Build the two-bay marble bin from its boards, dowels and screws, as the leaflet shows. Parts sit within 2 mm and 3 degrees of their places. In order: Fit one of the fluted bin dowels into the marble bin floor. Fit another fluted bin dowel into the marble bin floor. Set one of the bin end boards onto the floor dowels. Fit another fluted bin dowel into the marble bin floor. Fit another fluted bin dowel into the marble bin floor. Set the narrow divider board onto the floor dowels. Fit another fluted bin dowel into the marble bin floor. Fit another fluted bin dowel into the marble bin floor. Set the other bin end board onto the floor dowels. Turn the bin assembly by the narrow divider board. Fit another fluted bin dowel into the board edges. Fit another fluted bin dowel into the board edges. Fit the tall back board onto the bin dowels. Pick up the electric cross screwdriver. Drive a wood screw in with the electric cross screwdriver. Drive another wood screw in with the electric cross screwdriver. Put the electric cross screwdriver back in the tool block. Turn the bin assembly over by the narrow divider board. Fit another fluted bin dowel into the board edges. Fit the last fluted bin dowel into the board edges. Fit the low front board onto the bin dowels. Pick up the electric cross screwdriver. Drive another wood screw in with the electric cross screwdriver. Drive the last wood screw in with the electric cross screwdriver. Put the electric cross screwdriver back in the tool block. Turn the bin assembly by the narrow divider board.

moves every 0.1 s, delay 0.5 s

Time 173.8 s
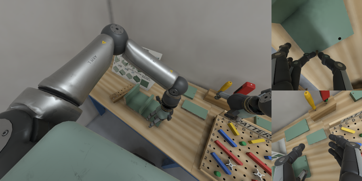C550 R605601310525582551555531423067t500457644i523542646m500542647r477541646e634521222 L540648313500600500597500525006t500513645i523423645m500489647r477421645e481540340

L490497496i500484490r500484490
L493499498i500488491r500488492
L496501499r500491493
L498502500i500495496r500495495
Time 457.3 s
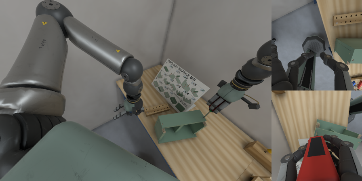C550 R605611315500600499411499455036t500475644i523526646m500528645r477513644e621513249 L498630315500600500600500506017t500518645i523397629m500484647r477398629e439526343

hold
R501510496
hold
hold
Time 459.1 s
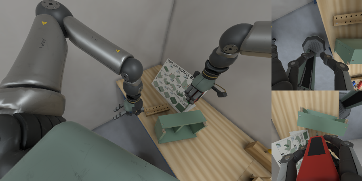C550 R574608327499600498410498457036t500475644i523527646m500529645r477510643e607510262 L498629314500600500600500506017t500518645i523397629m500484647r477398629e438525342

R453528517e461525525
R456530515e460527522
R464533511e464528518
R473535508501500501500e473527513
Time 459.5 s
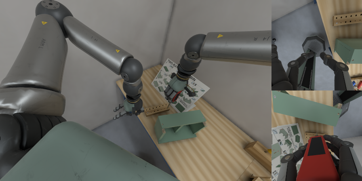C550 R549619337498600499410497457036t500475644i523527646m500529645r477510643e590519280 L498629314500600500600500506017t500518645i523397629m500484647r477398629e438525342

R485530504
R495521500
R500511498
hold
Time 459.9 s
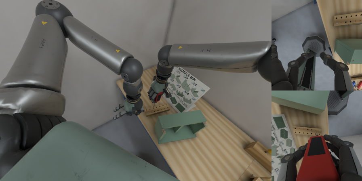C550 R531632344497600499409497458036t500475644i523527646m500529645r477510643e573530289 L498629314500600500600500506017t500518645i523397629m500484647r477398629e438525342

hold
hold
hold
hold
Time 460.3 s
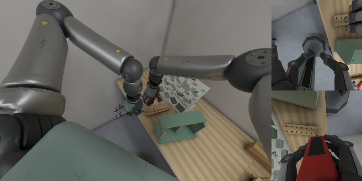C550 R526643346497600499409497458036t500475644i523527646m500529645r477510643e569538292 L498630314500600500600500506017t500518645i523397629m500484647r477398629e439525342

R502498498
R503498498
hold
hold
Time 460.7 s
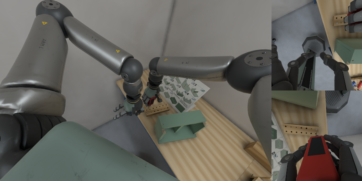C550 R526643346497600499410497458036t500475644i523527646m500529645r477510643e569538292 L498630314500600500600500506017t500518645i523397629m500484647r477398629e439525342

hold
R500501497500500499500
R500504496
R500506495501500499500
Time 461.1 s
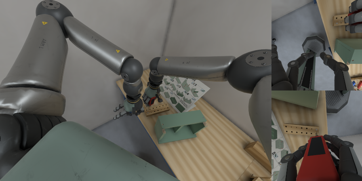C550 R527643346497600499410497458036t500475644i523527646m500529645r477510643e569538292 L498630314500600500600500506017t500518645i523397629m500484647r477398629e438525342

R500505495501500499500
R500504496
R500503497500500499500
R501502498
R500501498
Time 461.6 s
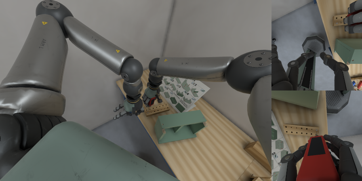C550 R527645345498600499409498458036t500475644i523527646m500529645r477510643e569539292 L498630314500600500600500506017t500518645i523397629m500484647r477398629e439525342

Rt500536482i500474491r500492497
hold
R501498498
hold
